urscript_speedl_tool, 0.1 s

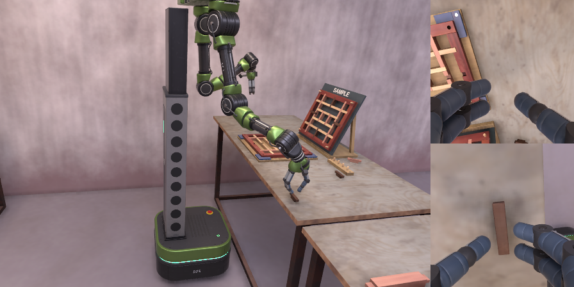R 384 635 1201, 0 100 0, -98 0 -18, 22, tips 0 -20 146, 12 19 147, -12 19 146. L 271 385 2121, 13 99 6, 6 -7 100, 23, tips 0 21 145, 12 -20 147, -12 -19 146. Base. Camera 677, 2 34 94, 100 -5 0

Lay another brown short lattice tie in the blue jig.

speedl(in_tool([-0.001, 0.000, 0.076, 0.00, 0.00, 0.00]), a=5) # right
rq_move(210) # right
set_thumb([0.000, 0.000, 0.000]) # right
set_index([0.000, 0.000, 0.000]) # right
set_middle([0.000, 0.000, 0.000]) # right
speedl(in_tool([0.000, 0.000, 0.000, 0.00, 0.00, 0.00]), a=5) # left
rq_move(208) # left
set_thumb([0.000, 0.000, 0.000]) # left
set_index([0.000, 0.000, 0.000]) # left
set_middle([0.000, 0.000, 0.000]) # left
set_base([0.000, 0.000, 0.00])
